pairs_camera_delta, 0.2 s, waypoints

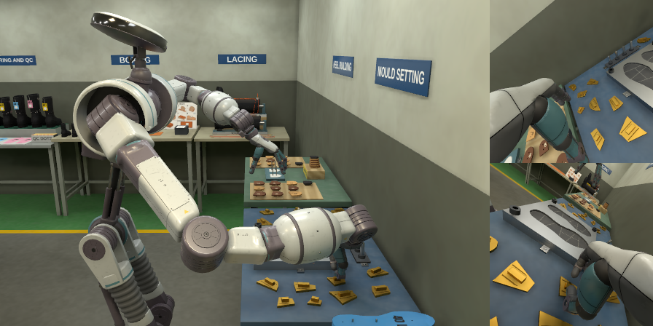R 297 356 1334, 0 97 26, -2 -26 97, 10, tips 24 35 133, 27 77 135, 9 54 93. L 102 33 1863, 1 96 27, -100 1 0, 119, tips 21 14 152, 30 -130 154, 6 -130 154. Base. Camera 1547, -1 -97 -26

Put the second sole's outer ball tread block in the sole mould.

R: position x=+0 y=+2 z=+0 rotation rx=-0.1 ry=+0.1 rz=-0.1 grip=-8 thumb thumb_x=+1 thumb_y=+4 thumb_z=-2 index index_x=+1 index_y=-3 index_z=-2 middle middle_x=+0 middle_y=+0 middle_z=-1 | L: position x=+0 y=+0 z=+0 | base forward=+0 left=+0 turn_left=+0.0
